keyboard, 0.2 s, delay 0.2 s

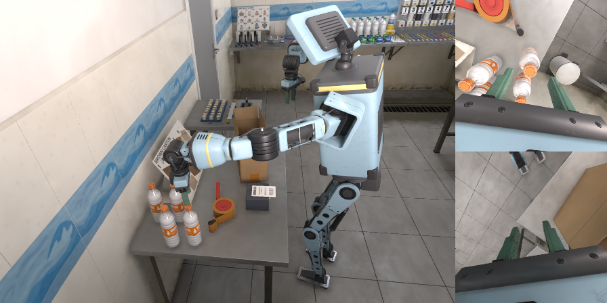R 299 686 1486, 2 100 -2, -72 0 -70, 42. L -209 772 847, 6 100 -1, 6 -1 -100, 65. Base. Camera 1044, -4 56 83, 100 7 0

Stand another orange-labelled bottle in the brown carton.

-
